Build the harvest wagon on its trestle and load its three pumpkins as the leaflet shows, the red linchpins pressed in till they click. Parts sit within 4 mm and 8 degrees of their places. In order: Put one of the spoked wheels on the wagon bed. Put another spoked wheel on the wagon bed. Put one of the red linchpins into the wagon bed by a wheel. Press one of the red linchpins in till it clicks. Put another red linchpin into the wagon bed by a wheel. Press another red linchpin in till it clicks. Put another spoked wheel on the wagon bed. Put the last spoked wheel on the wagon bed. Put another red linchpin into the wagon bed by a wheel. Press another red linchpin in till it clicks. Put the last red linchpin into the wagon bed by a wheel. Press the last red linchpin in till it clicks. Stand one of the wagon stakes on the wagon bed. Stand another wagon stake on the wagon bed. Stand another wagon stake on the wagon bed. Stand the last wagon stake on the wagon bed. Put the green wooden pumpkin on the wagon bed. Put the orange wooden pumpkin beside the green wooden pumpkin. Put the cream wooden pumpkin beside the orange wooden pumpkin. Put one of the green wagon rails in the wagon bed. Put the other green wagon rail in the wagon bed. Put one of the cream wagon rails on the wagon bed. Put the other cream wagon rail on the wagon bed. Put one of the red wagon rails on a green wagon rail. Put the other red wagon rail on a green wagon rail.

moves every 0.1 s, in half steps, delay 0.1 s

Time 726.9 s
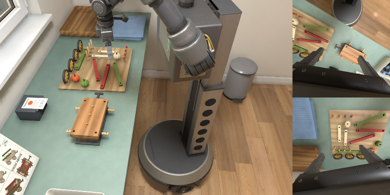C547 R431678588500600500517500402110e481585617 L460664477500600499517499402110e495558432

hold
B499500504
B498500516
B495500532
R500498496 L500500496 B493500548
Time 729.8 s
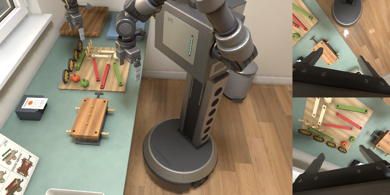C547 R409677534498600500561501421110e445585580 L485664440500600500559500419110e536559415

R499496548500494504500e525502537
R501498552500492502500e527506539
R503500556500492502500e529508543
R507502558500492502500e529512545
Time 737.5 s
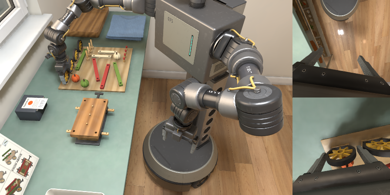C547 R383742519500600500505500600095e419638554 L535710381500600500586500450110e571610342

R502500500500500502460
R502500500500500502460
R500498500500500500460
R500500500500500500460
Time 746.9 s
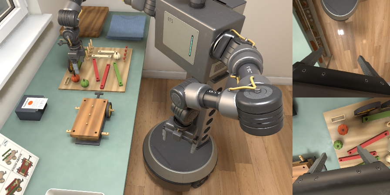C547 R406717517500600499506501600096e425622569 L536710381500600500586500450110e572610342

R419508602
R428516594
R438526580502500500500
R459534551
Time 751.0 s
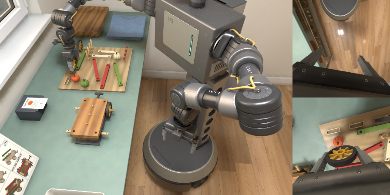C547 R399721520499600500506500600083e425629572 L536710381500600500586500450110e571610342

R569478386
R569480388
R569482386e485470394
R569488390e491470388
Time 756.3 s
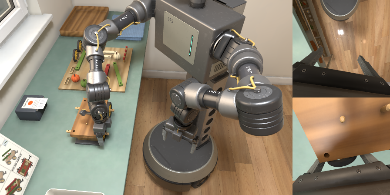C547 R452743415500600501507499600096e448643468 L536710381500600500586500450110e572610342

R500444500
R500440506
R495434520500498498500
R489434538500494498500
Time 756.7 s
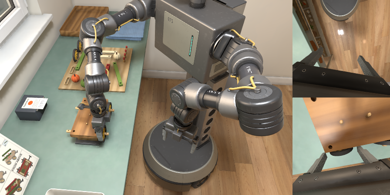C547 R452731416500600500507500600096e446636469 L536710381500600500586500450110e572610342

R480448568500486500500
R474464593500482500500
R471482603500480500500
R474494595500482500500
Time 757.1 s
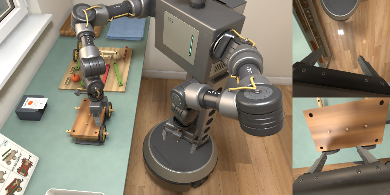C547 R447722430500600500498500600096e436627481 L536710381500600500586500450110e572610342

R480502576502486500500
R487502550502490498500e479490541
R493502524502494498500
hold
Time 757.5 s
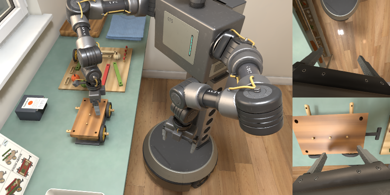C547 R444722444500600500488500599096e428624495 L535709381500600500586500450110e572610342

R500500502
R500500502500500500500
hold
hold
B498500497
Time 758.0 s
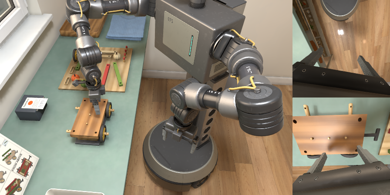C547 R444722445500600500488500599096e428624496 L536710381500600500586500450110e572610342

B492500486
B484500470
L500498504 B476501454
R502496508 L500496508 B470502443
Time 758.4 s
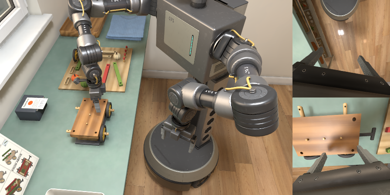C547 R444722451500600501492499600096e431624503 L533710383500600500584500446110e568610343

B465502434
B462502430
R502500500 B461503427
B462503428
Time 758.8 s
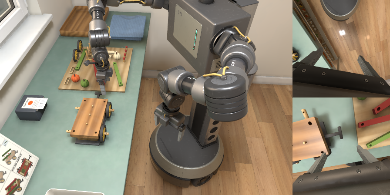C547 R450722482500600500510500599096e446624535 L525710399500600500573500432110e552610353

B465502435
B471502447
R498500496 B478501459
B485501473
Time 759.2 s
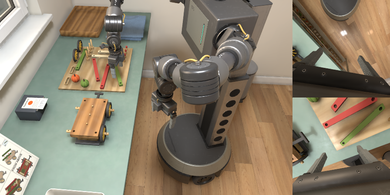C547 R463722512500600500529500596096e469624565 L521709416500600500559500419110e537610365

R498502494 L498502496 B493500488
R498500494 L500500496
R498500496
hold
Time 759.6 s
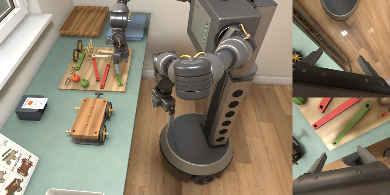C547 R467722518500600500534500594096e476624571 L520709420500600500555500416110e535610369

hold
R502500502
hold
hold
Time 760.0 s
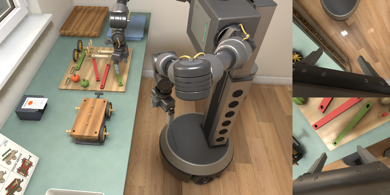C547 R467722518500600500534500594096e476624571 L520709420500600500555500416110e535610369

hold
hold
hold
R499500522500504500460
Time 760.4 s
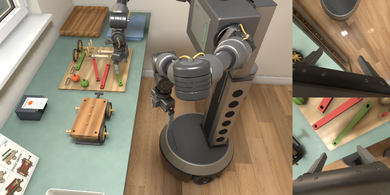C547 R467722518500600500534500594096e476624571 L520709420500600500554500416110e535610369

R499500548500506500460
R498500578500510500460
R498502598500514500460
R497504610500516500461
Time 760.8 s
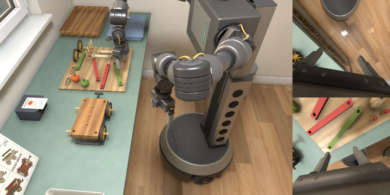C547 R466722529500600500539500592064e476624580 L520710420500600500554500416110e535610369

R497508616500516500500e525498609
R497512618500516500500e531498607
R497516614500516500500
R497526600500514500500
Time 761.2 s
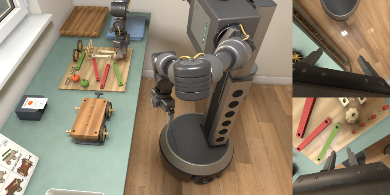C547 R466724553500600500549500587032e481624601 L520709420500600500555500416110e535610369

R498536584500512500500
R499540554
R499538522
R500524504
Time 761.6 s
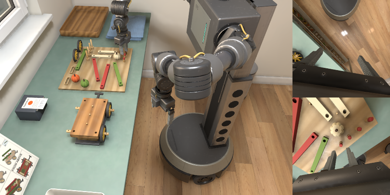C547 R466731568500600499555500584032e487629615 L520709420500600500555500416110e535610369

R500508500
hold
hold
R500520498
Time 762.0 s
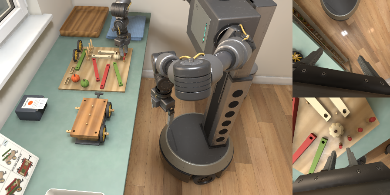C547 R466733568500600500555500584032e487631615 L520709420500600500555500416110e535610369

R500542496
R500552498
R498544500
R500528500
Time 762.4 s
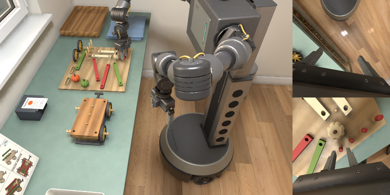C547 R466741567500600500555500584032e486636614 L520709420500600500554500416110e535610369

hold
hold
R500498500500500500468
hold
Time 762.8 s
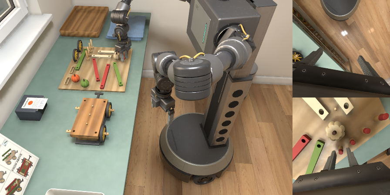C547 R466743567500600500555500584032e485638613 L520709420500600500554500416110e535610369

hold
hold
hold
hold
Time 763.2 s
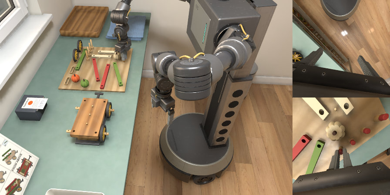C547 R466743567500600500555500584011e485638613 L520709420500600500555500416110e535610369

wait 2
R502478500e498478502
R502454494
R501440470500496500500
R502442440500492500500
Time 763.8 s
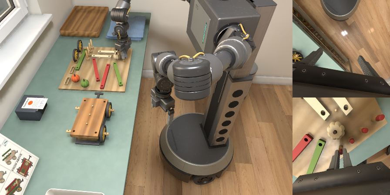C547 R466739567500600500555500584011e486634613 L520709420500600500554500416110e535610369

R500448408502486500500
R501452384502484500500
R503458374500482500500e469470393
R503462374500482500500
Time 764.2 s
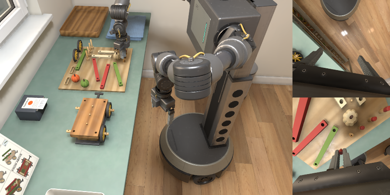C547 R466728550500600500548500588011e480628601 L520709420500600500555500416110e535610369

R503466380500482500500
R503470388500484500500
R502478412498486500500
R502486436498490500500
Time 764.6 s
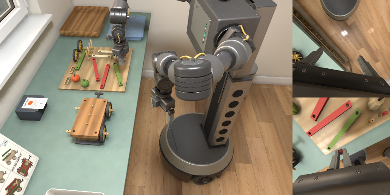C547 R466721526500600501536499593011e476624578 L520709420500600500555500416110e535610369

R501492468
hold
hold
hold
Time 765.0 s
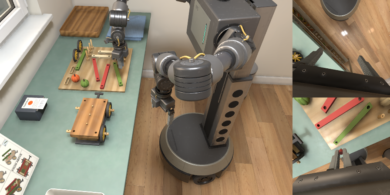C547 R466719517500600500532500595011e476623571 L520709420500600500554500416110e535610369

hold
B502500504
B507500515
B514500531
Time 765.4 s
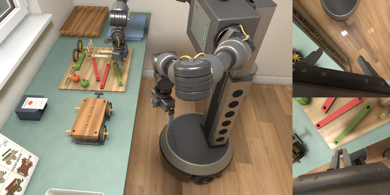C547 R466719517500600500532500595011e475623571 L520709420500600500555500416110e535610369

R498502496 L498502496 B521501546
B527501559
R498502494 L500502496 B531502568
B533502572
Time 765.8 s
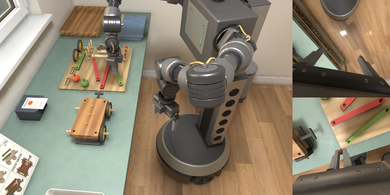C547 R458719499500600499520501598011e461623554 L524709409500600500564500424110e545610360

B533502573
R502498500 L502498500 B532502569
L502500500 B528502562
B523501550
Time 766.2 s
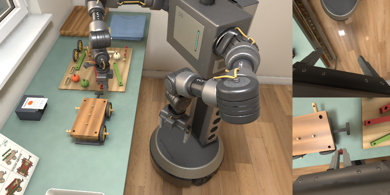C547 R450719466500600500499500600011e441623521 L533709392500600500579500439110e564610349

B517501537
R500498506 L500498504 B510501520
hold
L498496504
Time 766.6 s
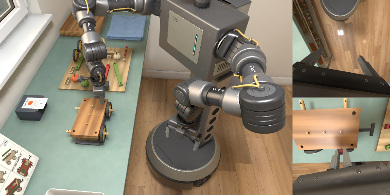C547 R448719448500600500488500599011e434623501 L539710383500600500585500448110e575611344

R500498504
hold
hold
hold
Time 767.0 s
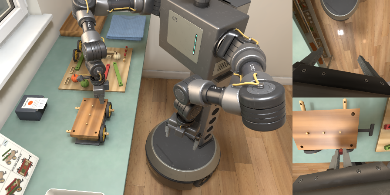C547 R448719449500600500488500599011e433623502 L538709384500600500585500448110e574610345

L500500502
hold
hold
hold
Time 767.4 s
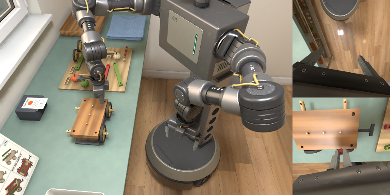C547 R448719449500600500488500599011e434623502 L538709384500600500585500448110e574610345

R507498478500504500500
R511498452500508500500
R520496422500512500500
R524498403500516500500
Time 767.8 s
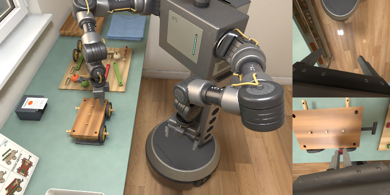C547 R449719444500600500491500600011e435623498 L538709384500600500585500448110e574610345

R529504389500518500500
R527512389500518500500
R522524411500514502500
R514538440498510502500
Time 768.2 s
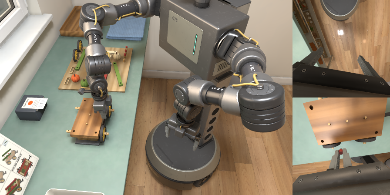C547 R454719423501600501503499600011e447627479 L538709384500600500585500448110e574610345

R507546470498506502500
R500544492
R500526500
hold
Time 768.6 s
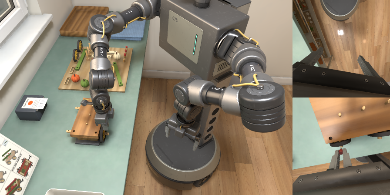C547 R456728415500600500508500600011e454634471 L538709384500600500585500448110e574610345

R500500500
hold
hold
R498512500
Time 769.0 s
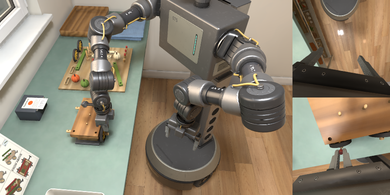C547 R456729415500600500508500600011e454635471 L538709384500600500585500448110e574610345

R496522500500500498500
R498526500
R498520500
R500510500
